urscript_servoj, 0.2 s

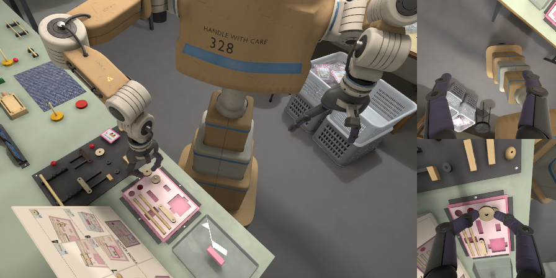R joints 87 29 -105 98 -74 -6 25, 378 -225 54, 0 0 -100, -69 72 0, 25, tips 0 -21 145, 0 21 146. L joints 142 33 -118 129 -65 34 -87, 299 233 290, 0 0 -100, 0 -100 0, 126, tips 0 75 146, 0 -74 147. Torso joints 535. Base. Camera 748 -13 757, -61 -5 -79, -18 98 8
servoj([1.5194, 0.5002, -1.8357, 1.7093, -1.2860, -0.1013, 0.4427]) # right
rq_move(204) # right
set_thumb([0.000, -0.021, 0.145]) # right
set_index([0.000, 0.021, 0.146]) # right
servoj([2.4787, 0.5739, -2.0544, 2.2508, -1.1417, 0.5942, -1.5188]) # left
rq_move(0) # left
set_thumb([0.000, 0.075, 0.146]) # left
set_index([0.000, -0.074, 0.147]) # left
set_torso([0.535])
set_base([0.000, 0.000, 0.0000])

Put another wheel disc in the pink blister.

servoj([1.5101, 0.4257, -1.8619, 1.6677, -1.2513, -0.0971, 0.3325]) # right
rq_move(234) # right
set_thumb([0.000, -0.013, 0.143]) # right
set_index([0.000, 0.009, 0.142]) # right
servoj([2.4805, 0.5750, -2.0536, 2.2508, -1.1418, 0.5962, -1.5191]) # left
set_base([0.000, 0.000, -0.0001])
